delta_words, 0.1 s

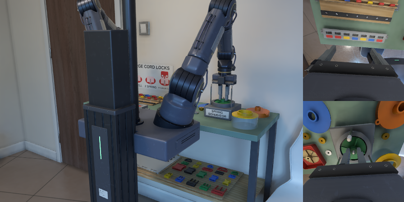R 359 349 1433, 0 100 0, 81 0 -58, 21. L -210 245 1687, 0 100 0, 81 0 -58, 110. Base. Camera 442, 0 24 97, 100 2 0

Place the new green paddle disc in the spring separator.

R down 5 tipaway 0 close 10 L right 0 B500500500
